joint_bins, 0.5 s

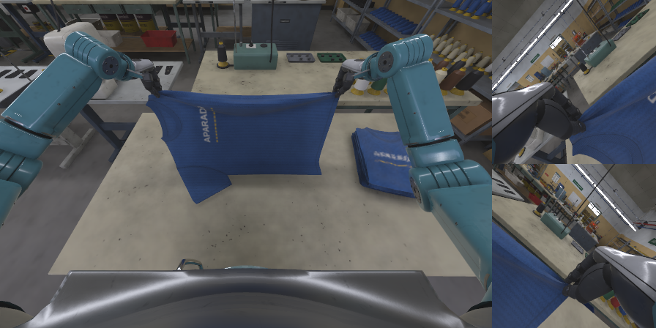R joints 57 32 -23 84 31 -74 17, 659 -317 300, 25 0 -97, 97 0 25, 0, tips 15 33 125, 22 48 125, 2 47 125. L joints 68 43 -48 84 42 -65 31, 661 307 299, 25 0 -97, -97 0 -25, 2, tips 15 -33 125, 22 -49 125, 5 -50 125. Torso joints 367. Base. Head 0 54. Camera 122 0 613, 58 0 -81, 0 -100 0

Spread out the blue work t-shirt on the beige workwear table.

137 127 132 131 125 138 126 0 128 128 128 128 128 128 128 128 128 136 127 134 131 119 135 129 0 128 128 128 128 128 128 128 128 128 128 128 128 128 128 128
